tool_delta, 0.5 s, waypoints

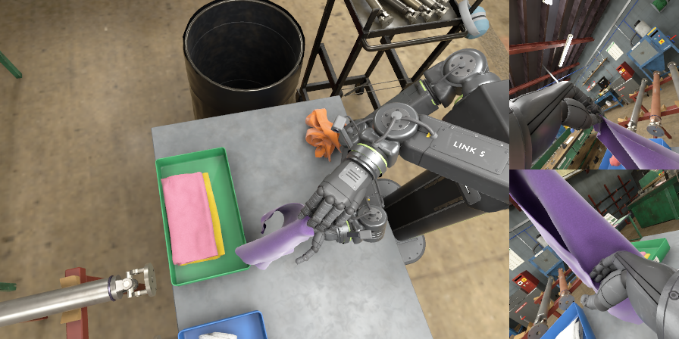R 128 758 95, -65 17 -74, -75 -1 66, 32, tips 13 17 104, 18 61 105, 3 62 105, -11 62 102, -23 64 92. L 117 523 125, -44 75 -48, 51 66 55, 0, tips 13 -36 105, 20 -41 105, 2 -39 105, -11 -38 102, -24 -40 92. Base. Camera 1809, 5 93 37, 100 -6 0

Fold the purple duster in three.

Rt500500500i500500500m500500500l500500500 L500500500500500500500t502483493i497510496m501506497r500500500l500500500 B500500500
